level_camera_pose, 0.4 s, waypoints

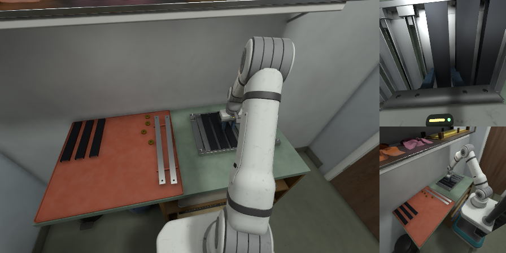R 206 669 623, -1 100 5, -99 0 -16, 38. Base. Camera 1519, 0 73 69, 100 0 0
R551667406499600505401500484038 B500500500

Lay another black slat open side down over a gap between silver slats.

R551668406499600505401500484053
